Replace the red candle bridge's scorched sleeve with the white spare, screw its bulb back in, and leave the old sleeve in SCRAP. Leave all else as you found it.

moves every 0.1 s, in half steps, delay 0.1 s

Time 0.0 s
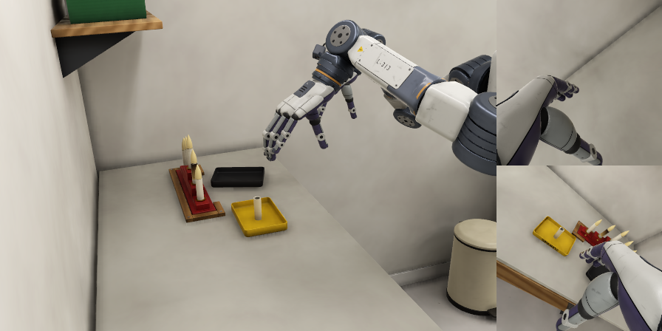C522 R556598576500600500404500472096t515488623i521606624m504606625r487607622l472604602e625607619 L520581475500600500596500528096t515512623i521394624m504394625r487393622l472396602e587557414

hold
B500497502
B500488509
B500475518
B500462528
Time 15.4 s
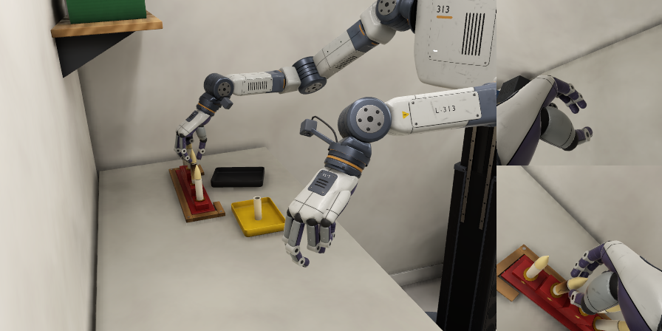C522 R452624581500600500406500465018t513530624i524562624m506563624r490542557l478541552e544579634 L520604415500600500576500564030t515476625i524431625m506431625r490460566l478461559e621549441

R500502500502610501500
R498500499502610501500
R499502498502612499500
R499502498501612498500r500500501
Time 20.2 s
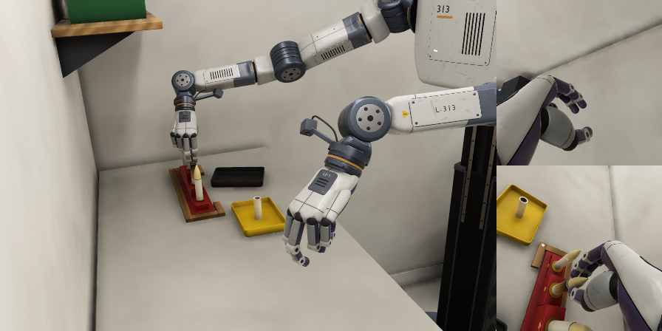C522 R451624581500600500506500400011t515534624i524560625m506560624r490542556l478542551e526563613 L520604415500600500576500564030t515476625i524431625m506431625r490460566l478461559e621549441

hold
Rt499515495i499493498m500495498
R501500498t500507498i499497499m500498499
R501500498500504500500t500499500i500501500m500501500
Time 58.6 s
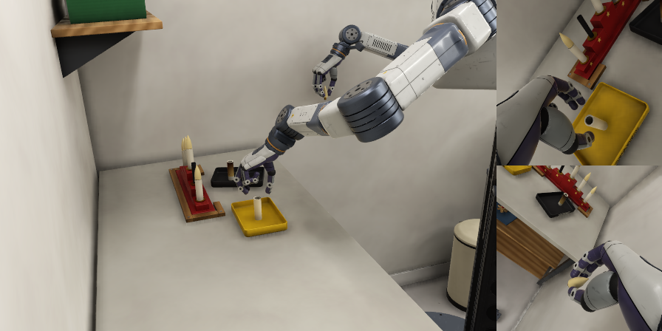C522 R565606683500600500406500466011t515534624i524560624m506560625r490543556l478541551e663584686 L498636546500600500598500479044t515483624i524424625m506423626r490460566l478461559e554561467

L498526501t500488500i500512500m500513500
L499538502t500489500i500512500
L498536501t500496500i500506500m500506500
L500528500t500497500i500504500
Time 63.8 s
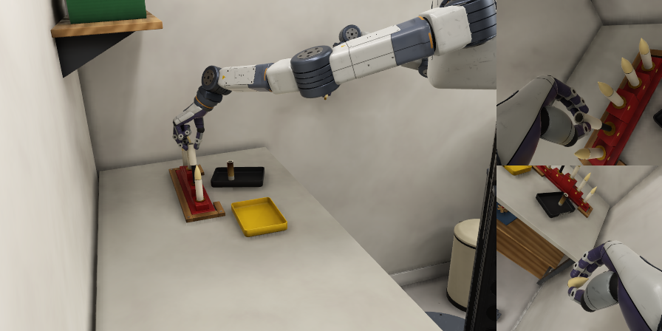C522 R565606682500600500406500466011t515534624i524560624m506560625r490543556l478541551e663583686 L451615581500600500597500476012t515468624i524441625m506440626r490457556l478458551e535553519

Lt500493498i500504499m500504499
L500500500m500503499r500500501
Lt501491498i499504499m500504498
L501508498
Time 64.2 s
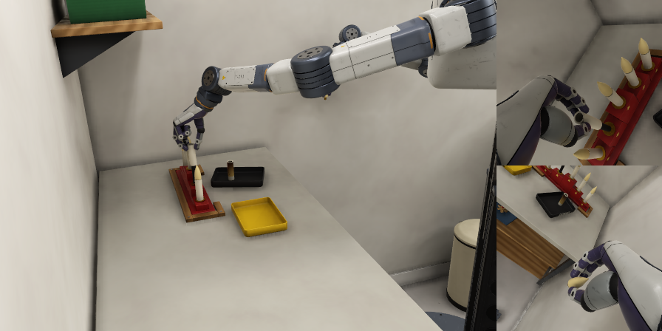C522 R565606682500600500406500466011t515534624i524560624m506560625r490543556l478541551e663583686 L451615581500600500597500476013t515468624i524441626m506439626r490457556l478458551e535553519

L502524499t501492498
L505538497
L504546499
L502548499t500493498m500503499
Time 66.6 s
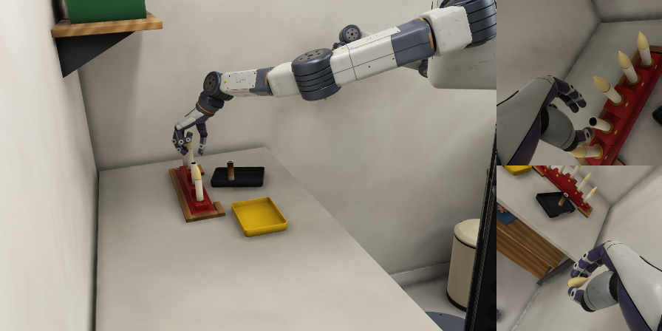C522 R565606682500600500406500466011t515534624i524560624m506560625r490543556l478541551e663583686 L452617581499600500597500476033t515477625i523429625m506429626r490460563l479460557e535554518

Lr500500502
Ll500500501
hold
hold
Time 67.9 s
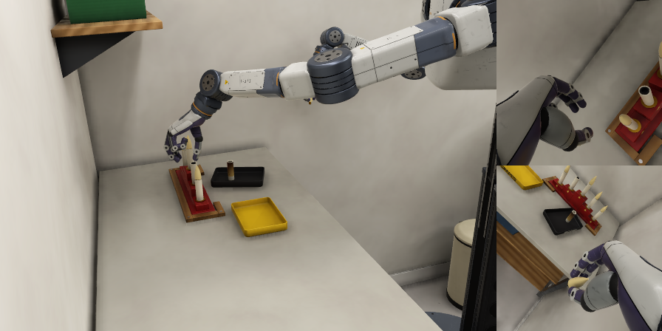C522 R547606667500600500413500451011t515534624i524560624m506560625r490543556l478541551e643583686 L452613549500600500600500492032t515477625i524430625m506429626r490460566l478461560e544552499

B500500578
B500500582
B500500584
B500500586
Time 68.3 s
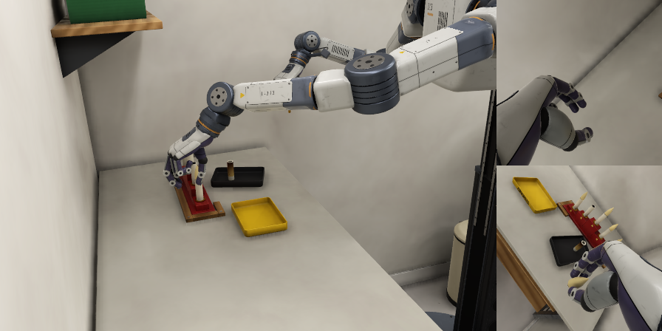C522 R526606642500600500425500433011t515534624i524560624m506560625r490543556l478541551e616583682 L459613506500600500599500514032t515477625i524430625m506429626r490460566l478461560e560552477

B500500585
L500500500 B500500582
B500500579
B500500575
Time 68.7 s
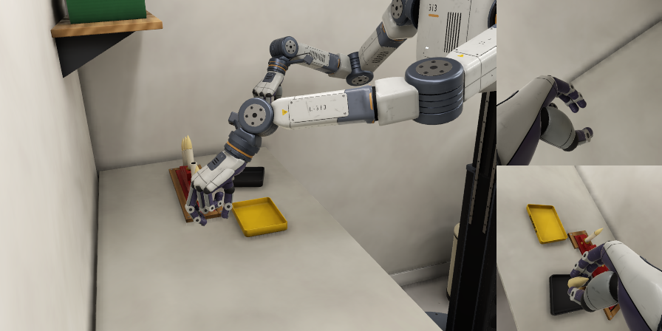C522 R511606610500600500444500417011t515534624i524560624m506560625r490543556l478541551e589583670 L479613462500600500593500537032t515477625i524430625m506429626r490460566l478461560e583552458

B500500569
B500500562
B500500554
B500500544
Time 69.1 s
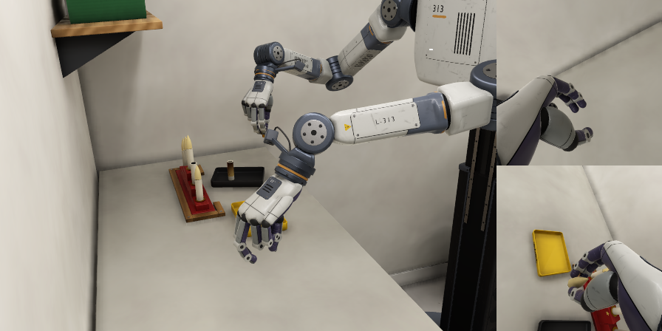C522 R504606581500600500461500408011t515534624i524560624m506560625r490543556l478541551e568583656 L503613429500600500584500555032t515477625i524430625m506429626r490460566l478461560e606552447

B500500535
B500500524
B500500513
hold
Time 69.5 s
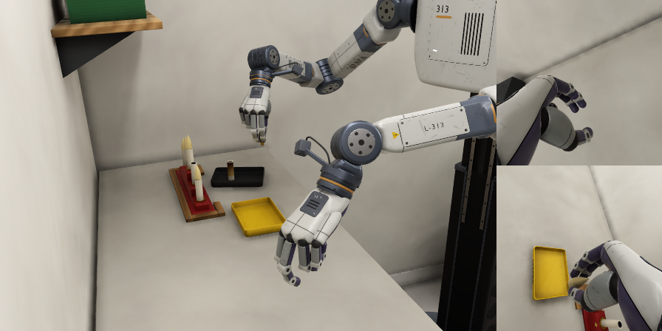C522 R503606566500600500471500404011t515534624i524560624m506560625r490543556l478541551e559583647 L518613415500600500577500563032t515477625i524430625m506429626r490460566l478461560e618552443

hold
hold
Rt500510497i498494498m500494497
hold
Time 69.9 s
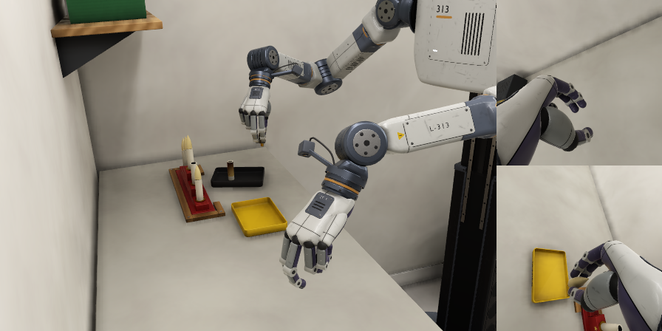C522 R503606565500600500472500404011t515534624i524560624m506560625r490543556l478541551e559583646 L519613414500600500577500564032t515477625i524430625m506429626r490460566l478461560e619552443

hold
R471504509500494500500
R437510518500488500500
R404514528500482500500
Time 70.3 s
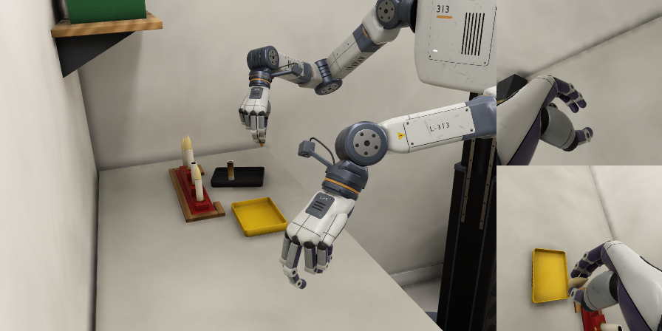C522 R502606565500600500473500404011t515533624i523560624m506559625r490543556l478541551e558583646 L519613414500600500577500564032t515477625i524430625m506429626r490460566l478461560e619552443

R392518531500478500500t500512497
R386518534500478500500t500513496i499493498m500493497
R386518534500478500500t500515496i499492498
R386516534499478502500t500515495
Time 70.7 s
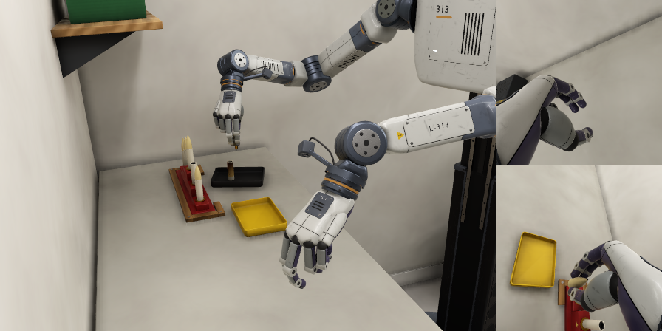C522 R479610572501600500488500401011t515533624i523560625m506559625r490543556l478541551e544578637 L518613414500600500577500564032t515477625i524430625m506429626r490460566l478461560e619552443

R388518532499478502500
R404520528501480502500
R419522524502484501500
R437526518502488501500
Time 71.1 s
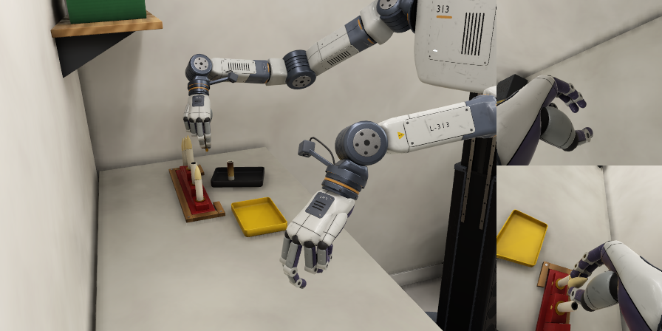C522 R461613578500600499501499400011t515534624i523560625m506559625r490543556l478541551e533571625 L519613414500600499577500564032t515477625i524430625m506429626r490460566l478461560e619552443

R460534512501492502500
R482538506501496502500
R497530503
Rt500510497i499494498m500495498
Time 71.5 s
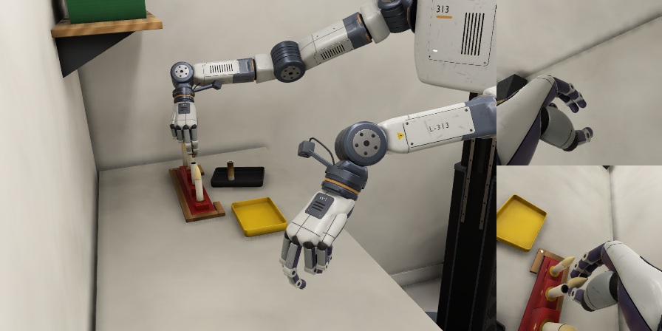C522 R452619580500600500508500400011t515534624i523560625m506559625r490543556l478541551e526563613 L519613414500600500577500564032t515477625i524430625m506429626r490460566l478461560e619552443

hold
hold
hold
R498506501
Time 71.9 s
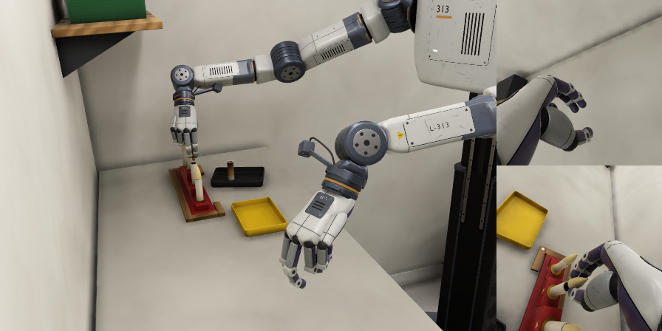C522 R452620581500600500507500400011t515533624i523560625m507560625r490543556l478541551e526563613 L519613414500600500577500564032t515477625i524430625m506429626r490460566l478461560e619552443

R496510501
R498512501
R498510499
R500510500
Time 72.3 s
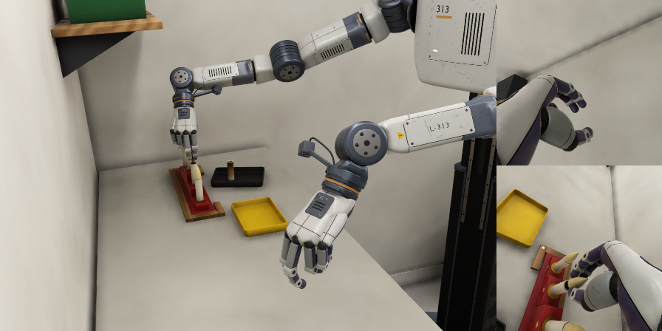C522 R451622581500600500507500400011t515533624i523560625m507560625r490543556l478541551e525563611 L519613414500600500577500564032t515477625i524430625m506429626r490460566l478461560e619552443

R500510500
R499510502
hold
Rt500511497
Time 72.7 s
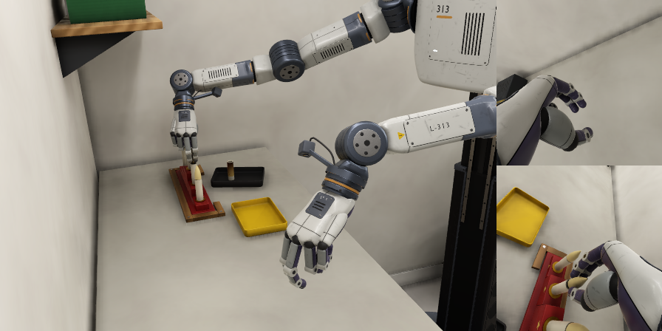C522 R451624581500600500507500400011t515533624i523560625m507560625r490543556l478541551e525562610 L519613414500600500577500564032t515477625i524430625m506429626r490460566l478461560e619552443

R500502500t500513496i498493497m500494497
Rt501514495i498492497m499493497
Rt501515495
Rt501514496
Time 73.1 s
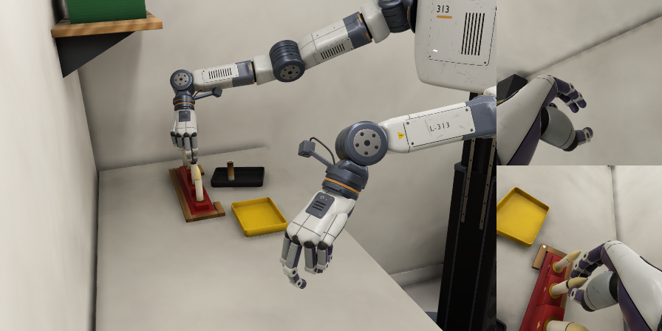C522 R451624581500600500507500400011t515534624i523560625m506559625r490543556l478541551e525562610 L519613414500600500577500564032t515477625i524430625m506429626r490460566l478461560e619552443

R498502501500512500500t501515495m500493497
R498502501500534500500t500512497i499493498m500494498
R499502502500552500500t500511497i499494498m501495498
R501502502500560500500t500513496i499492498m500494498
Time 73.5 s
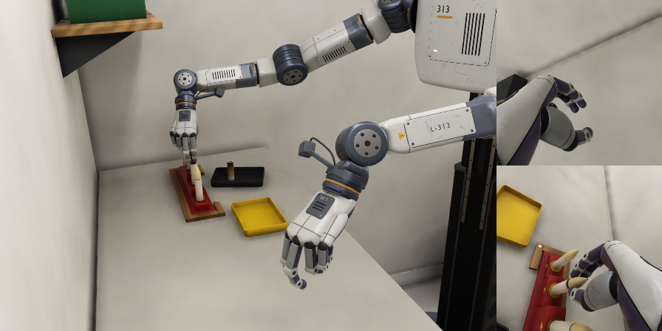C522 R451624581500600500494500400011t515534624i523560625m506559625r490543556l478541551e527566614 L519613414500600500577500564032t515477625i524430625m506429626r490460566l478461560e619552443

R500502500500574500500t501515495i499491497m500493497
R501502498500590500500
R501502498500602500500e563556544
R502502499498606501500i498492497
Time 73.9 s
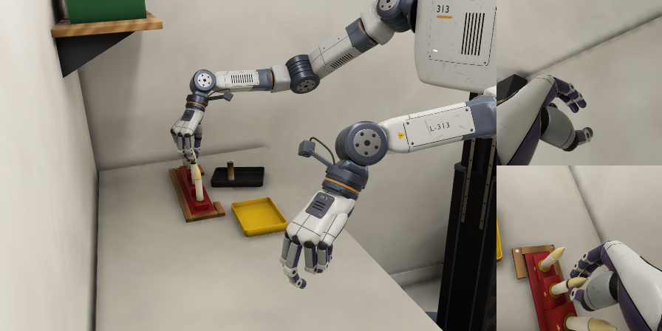C522 R452624581500600501437501422011t515534624i524559625m506559625r490543556l478541551e541579629 L519613414500600500577500564032t515477625i524430625m506429626r490460566l478461560e619552443

R501502498498608501500e545552495
R501502498500610500500
R501502498500612500500
R501502498500612500500
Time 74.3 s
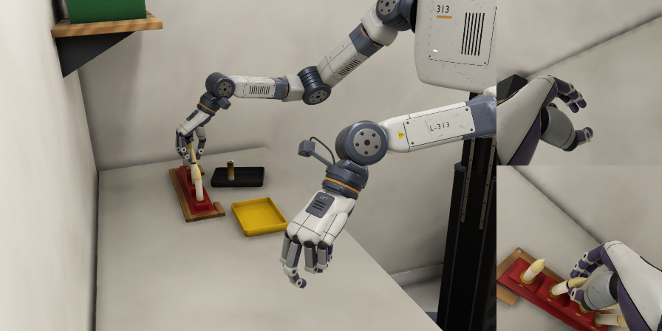C522 R452624581501600500403501475011t515534624i523560625m506559625r490543556l478541551e546586627 L519613414500600500577500564032t515477625i524430625m506429626r490460566l478461560e619552443

R501502498502612501500
R499502498502612501500
R499502498502612501500
R499502498500610500500
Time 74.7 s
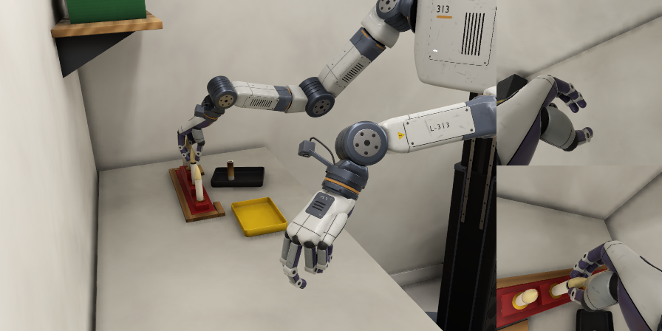C522 R452624581500600499412500548011t515533624i523559625m506559625r490543556l478541551e546591612 L519613414500600500577500564032t515477625i524430625m506429626r490460566l478461560e619552443

R499502498501612498500
R499502498501612498500
R499502498502598499500
R499500498502578499500
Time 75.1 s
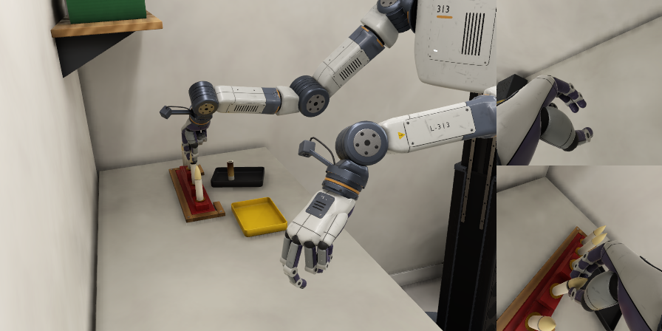C522 R452624581499600499468501595011t514533624i523559625m506559625r490543556l478541551e539585591 L519613414500600500577500564032t515477625i524430625m506429626r490460566l478461560e619552443

R499500498502562499500
R499502498501556498500t503516495
R501502498500544500500
R501500498
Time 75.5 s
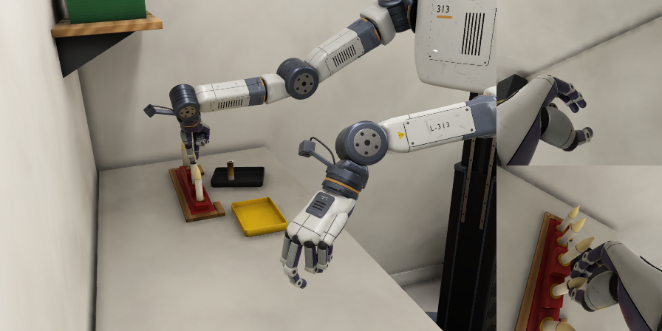C522 R451624580500600500510500600011t514534624i523559625m506560625r490543556l478541551e529569579 L519613414500600500577500564032t515477625i524430625m506429626r490460566l478461560e619552443

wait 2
Rt502512497i499494498m500495498
Rt501504499i500498499m500498499
R499502498500496500500t500499500i500501500m500501500
R498502499500490500500t500497500i500503500m500503500
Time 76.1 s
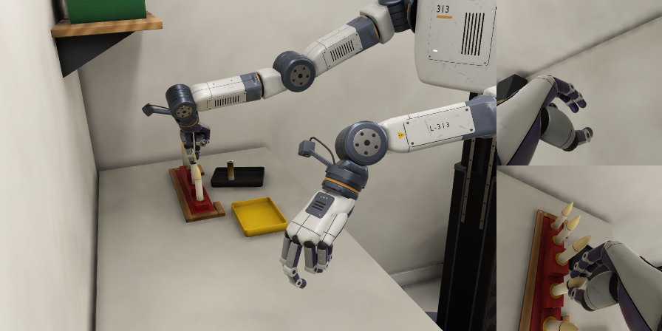C522 R451624580500600500515500599012t514534624i524560625m506560625r490543556l478541551e527564577 L519613414500600500577500564032t515477625i524430625m506429626r490460566l478461560e619552443

R498502499500470500500t500496500i499503500m500503500
R500502500500450500500
R502500501501438498500i499500500
R502500501500426500500i500499500e545578566
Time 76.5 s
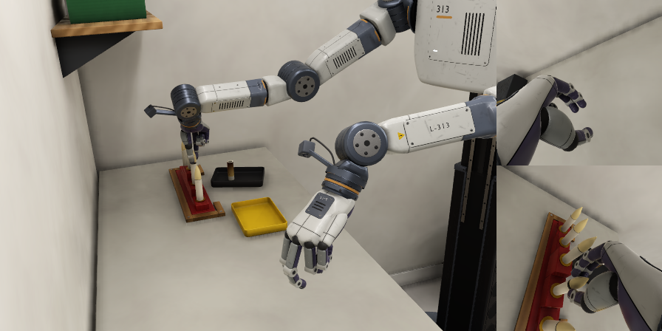C522 R451624580500600500491500600019t514530624i523564625m506564625r490543556l478541551e534577583 L519613414500600500577500564032t515477625i524430625m506429626r490460566l478461560e619552443

R499500502500410500500
R501502502500396500500r500499502l500499501
R499498502500392500500i501500500l500499502
R500500500500390500500i501501500m500501500r500500504l501498505
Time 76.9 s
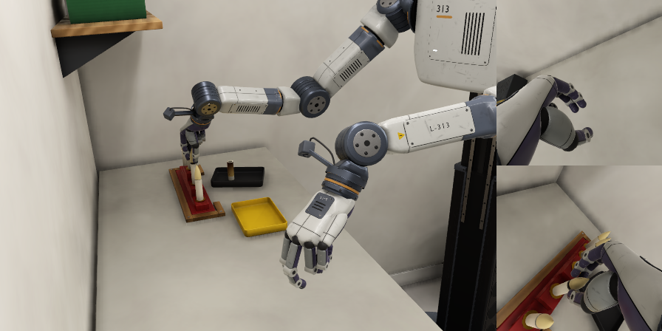C522 R451624580500600500442500582019t514529624i523563625m506564625r490543556l478541551e541588595 L519613414500600500577500564032t515477625i524430625m506429626r490460566l478461560e619552443

R500500500498390499500i500502501r500499503l501499504
R500500500498390499500r500497504e520496605
R499498502498392501500r500498504l500500502
R499498504498392501500r500499503
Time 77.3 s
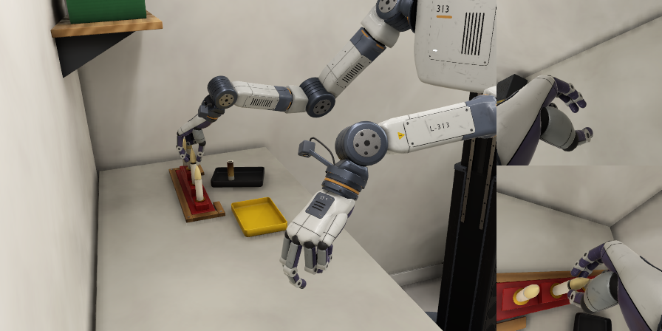C522 R452624580501600501402501521020t514529624i523565626m506565625r490541561l479539556e547591614 L519613414500600500577500564032t515477625i524430625m506429626r490460566l478461560e619552443

R497498503496392499500r500500502l500500502
R497498503496394499500r500500502l500500502
R495498503496394499500
R498498501498394499500
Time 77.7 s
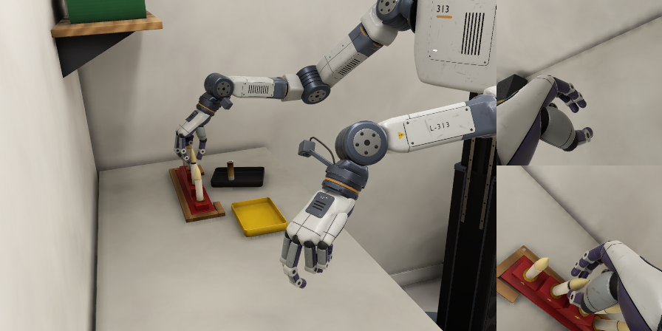C522 R452624580500600501419501442021t514529624i523565626m506565625r490540565l478539558e543582629 L519613414500600500577500564032t515477625i524430625m506429626r490460566l478461560e619552443

R496496501498394499500r500501501l501500501
R498498501498400499500
R498498501498418499500
R498500499498430499500t501500500
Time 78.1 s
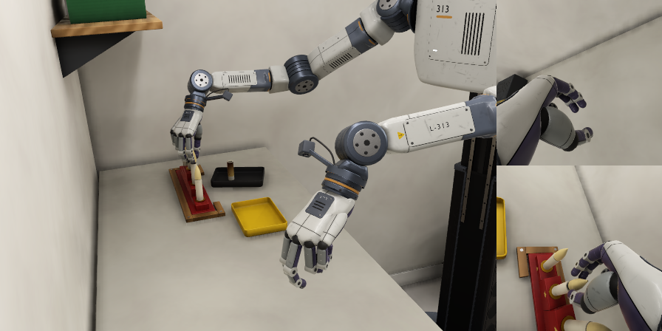C522 R452624580500600501467501406021t514529624i523565626m506565625r490540566l479539559e535575623 L519613414500600500577500564032t515477625i524430625m506429626r490460566l478461560e619552443

R500498500500440500500
R500498500500462500500
R500498500
hold
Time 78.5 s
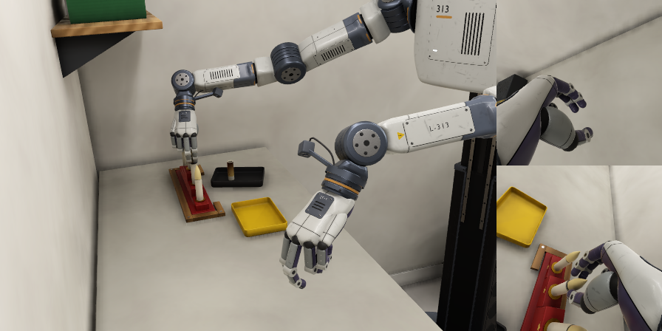C522 R451624580500600500507500400021t515529625i523565626m506565625r490540566l479539560e525563610 L519613414500600500577500564032t515477625i524430625m506429626r490460566l478461560e619552443

R500498500500500500500
R500500500t500502500i500498500m500499500
R500500500t500505500i500494500m500495500
Rt500505500i500494500
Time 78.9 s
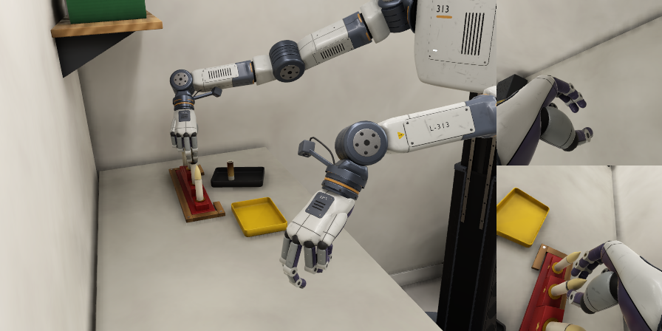C522 R451623580500600500508500400020t515529624i523564626m506565625r490540566l479539560e525562610 L519613414500600500577500564032t515477625i524430625m506429626r490460566l478461560e619552443

Rt499500500m500495500
Rt500504499i500498499m500500499
R500502500t501512496i499496498m500498498r500500498l500500498
Rt502519494i499493497m500495497r500500497
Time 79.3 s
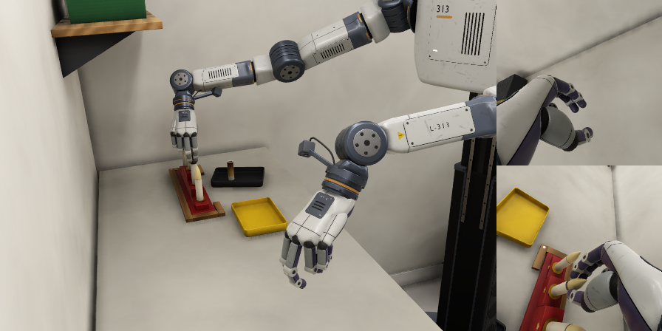C522 R452624581500600500508500400013t515531625i523559625m506560625r490541566l479539559e525562610 L519613414500600500577500564032t515477625i524430625m506429626r490460566l478461560e619552443

R500500500500514500500t502519493i499492497m500494497l501500497
R500500500500538500500i499491497m499493497r500500497
R500500500500556500500r500500497l501500498
R501500498500566500500r500500497l500500498
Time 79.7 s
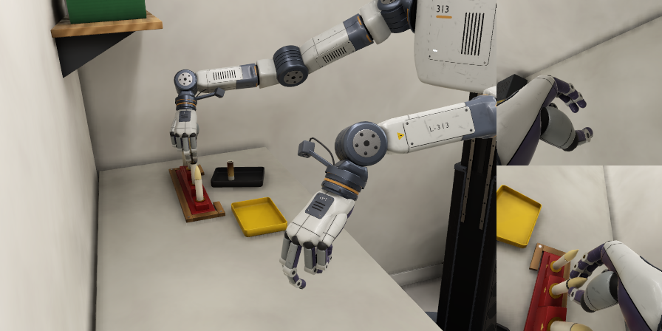C522 R451624581500600500492500400011t515533624i524559625m506559624r490540562l480539556e528567614 L519613414500600500577500564032t515477625i524430625m506429626r490460566l478461560e619552443

R501500498500580500500t502517495i498491497m500494498r500500497l500500498
R501500498500594500500t502511497i498494498m500497499r500500497l500500498e561552560
R501500498499604502500t502513497i498493498m500496499l500501498e562560533
R501500498499606502500t503516495i498492497m500495498r500501498l500501498e553558504
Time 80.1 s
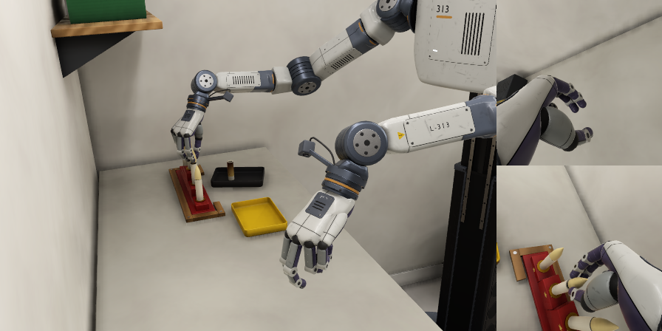C522 R452624581500600501433501426011t515533624i524559625m506559624r491540559l479540553e542581628 L519613414500600500577500564032t515477625i524430625m506429626r490460566l478461560e619552443

R501500498499608502500t503518494i498491497m500494497l500501498
R499500498500610500500t503517494r499501498
R499500498500610500500r499501499l500501499
R498500499500612500500
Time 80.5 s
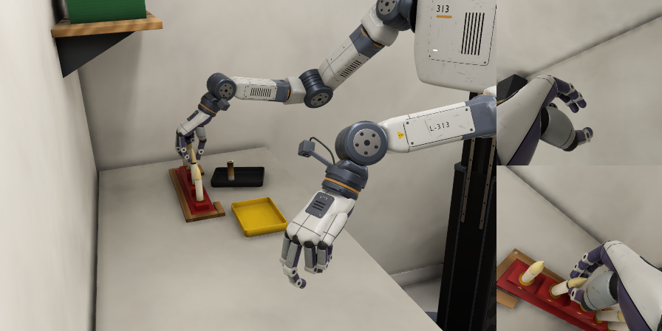C522 R452624581500600500402500480011t515534624i523559625m506559624r490541557l479541552e547588625 L519613414500600500577500564032t515477625i524430625m506429626r490460566l478461560e619552443

R498500499500612500500
R498500499501612498500i499490496r500502499
R498500499502612499500
R498500499502612499500
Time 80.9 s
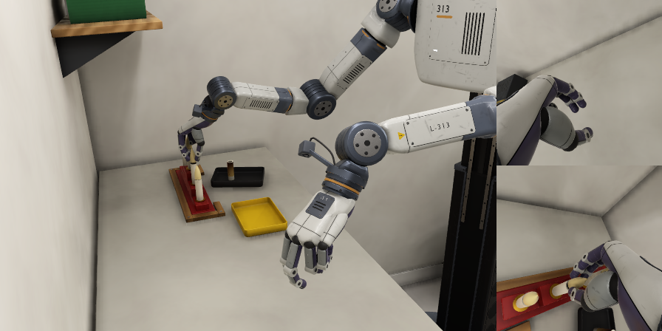C522 R452624581500600498415500553010t515533624i524559625m506559624r490543556l478541551e547592609 L519613414500600500577500564032t515477625i524430625m506429626r490460566l478461560e619552443

R499500498502610499500
R499500498501610496500
R501498498501594496500
R501498498501576498500
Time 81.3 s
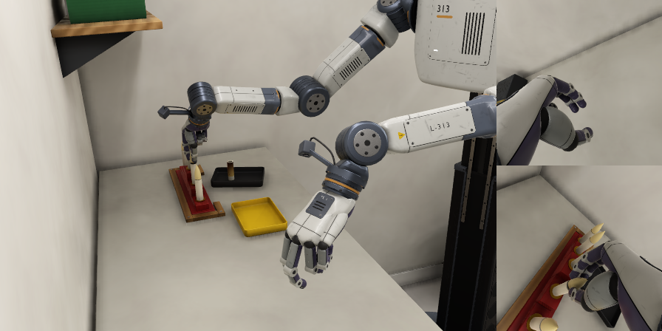C522 R451624581499600499473501596010t514533624i524558625m506559624r490543556l478542551e538584588 L519613414500600500577500564032t515477625i524430625m506429626r490460566l478461560e619552443

R500500500502562499500
R500498500501554498500
R502498499501534498500t505517494
Rt505515495i498493498m500495498
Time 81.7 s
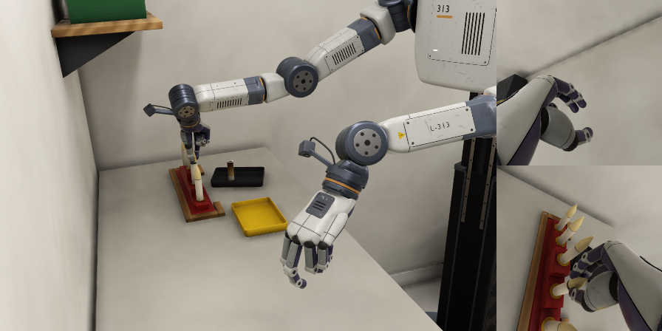C522 R451624581499600500513500599010t514534624i524558625m506559624r490543556l478542551e529568578 L519613414500600500577500564032t515477625i524430625m506429626r490460566l478461560e619552443

R500498500501502498500t504512497i498494498m500496499
R500498500i498493498
hold
Rt503511496
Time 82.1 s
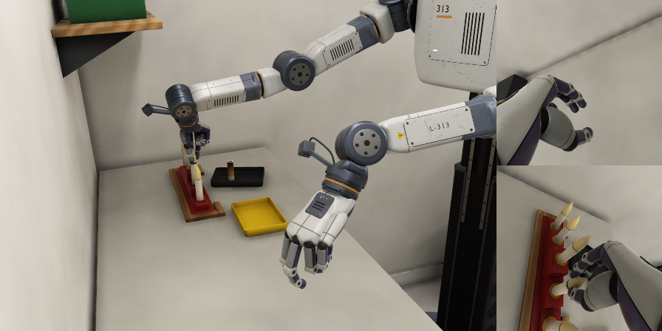C522 R451624581500600500515500599011t515533624i524560625m506560625r490543556l478542551e527563577 L519613414500600500577500564032t515477625i524430625m506429626r490460566l478461560e619552443

Rt501505498i499496499m500498499
Rt500499500i500500499m500501500
R500500500500498500500t500498500i500502500m500503500
R501500498500494500500t500496500i500504500m500504500
R500500500500476500500t500497500
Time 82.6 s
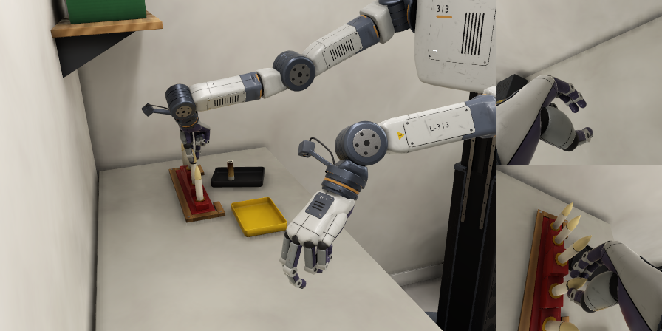C522 R451624581500600500515500599015t515531624i524561625m506562625r490543556l478542551e527563577 L519613414500600500577500564032t515477625i524430625m506429626r490460566l478461560e619552443

R500500500500452500500m500501500
R502502501500434500500i500502500r500499502l500499502
R502500501500418500500i500501500m500501500r500497503e553594566
R502500501500406500500r500498507l500498505
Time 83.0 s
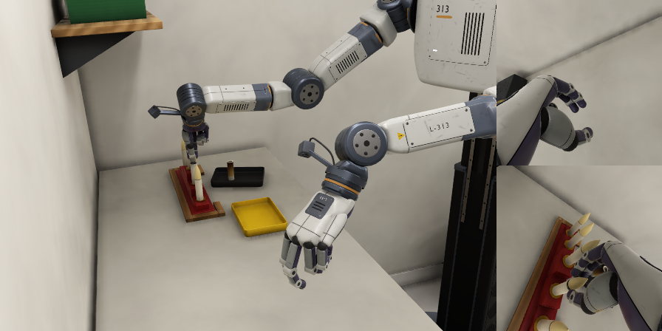C522 R451624580500600500481500598020t515529624i524564625m506563625r490542557l478541552e534577582 L519613414500600500577500564032t515477625i524430625m506429626r490460566l478461560e619552443

R500500500500396500500l500499503
R500500500500390500500m501501501r500500503
R499500502498390499500r500500502l501500502
R499500502498390499500r500500502e529514607
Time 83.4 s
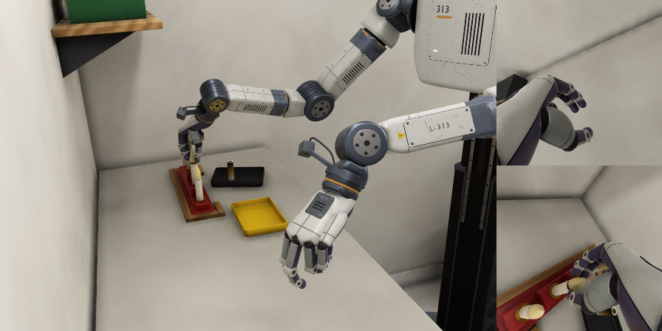C522 R452624581501600501422500562021t515529624i524565625m506565625r490541563l478540556e544591598 L519613414500600500577500564032t515477625i524430625m506429626r490460566l478461560e619552443

R498500501498392501500
R498500499498390501500r500500502l500500502
R500498500498392499500
R498496501498392499500
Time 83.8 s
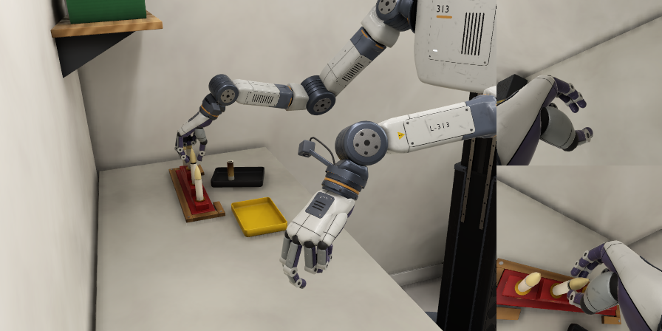C522 R452624580500600501400500493021t515529624i524565625m507565626r490541565l479539558e548591618 L519613414500600500577500564032t515477625i524430625m506429626r490460566l478461560e619552443

R497498503496392499500l500500501
R495498503496390499500
R495498503496392499500
R496498501496392499500
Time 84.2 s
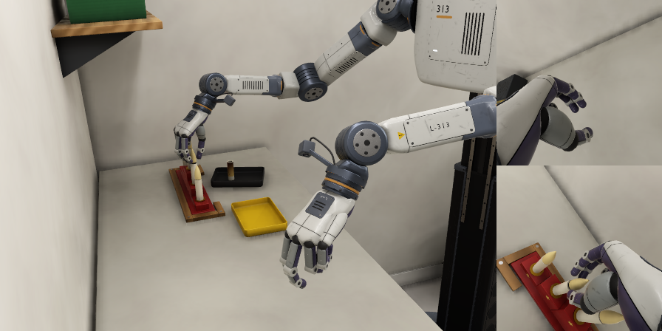C522 R452624581500600502431501427021t515529624i524565625m507565626r490541566l478539559e544583627 L519613414500600500577500564032t515477625i524430625m506429626r490460566l478461560e619552443

R498498501496404499500
R498498499498418499500
R500498500500430500500
R500498500500442500500
